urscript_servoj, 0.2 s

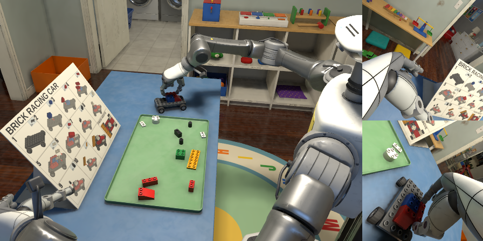R joints 67 56 -54 85 -110 59 171, 732 -189 820, 24 -22 -95, 69 73 1, 26, tips 14 22 134, 17 80 135, 7 48 68, -11 47 60. L joints 10 61 45 85 -95 85 -127, 537 579 995, 47 -79 -40, -77 -59 26, 104, tips 9 10 133, 25 -112 135, 6 -113 135, -11 -113 131. Torso joints 521. Camera 88 778 1459, 43 -71 -56, -85 -53 2
servoj([1.1757, 0.9739, -0.9371, 1.4895, -1.9180, 1.0250, 2.9815]) # right
rq_move(190) # right
set_thumb([0.014, 0.022, 0.134]) # right
set_index([0.017, 0.080, 0.135]) # right
set_middle([0.007, 0.048, 0.068]) # right
set_ring([-0.011, 0.047, 0.060]) # right
servoj([0.1708, 1.0573, 0.7860, 1.4890, -1.6528, 1.4778, -2.2097]) # left
rq_move(0) # left
set_thumb([0.009, 0.010, 0.133]) # left
set_index([0.025, -0.112, 0.135]) # left
set_middle([0.006, -0.113, 0.135]) # left
set_ring([-0.011, -0.113, 0.131]) # left
set_torso([0.521])

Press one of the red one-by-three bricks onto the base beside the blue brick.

servoj([1.1728, 0.9712, -0.9380, 1.4877, -1.9204, 1.0216, 2.9811]) # right
rq_move(227) # right
set_thumb([0.016, 0.038, 0.131]) # right
set_index([0.018, 0.065, 0.132]) # right
set_middle([0.007, 0.048, 0.067]) # right
